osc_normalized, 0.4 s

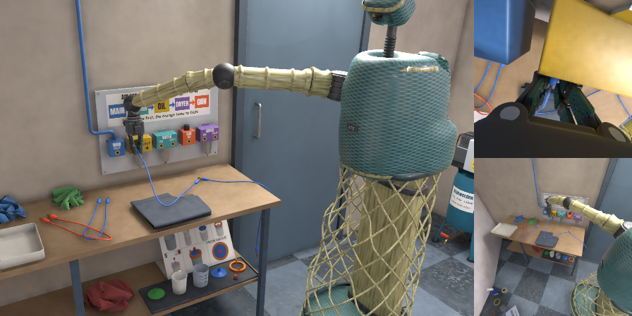R 838 -781 1011, -2 6 -100, -100 2 2, 16. Base. Camera 1496 1191 1774, -50 -79 -36, -85 52 3

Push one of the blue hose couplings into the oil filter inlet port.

[0.000, 0.000, 0.000, 0.000, 0.000, 0.000, 0.99, 0.000, 0.000, 0.000]
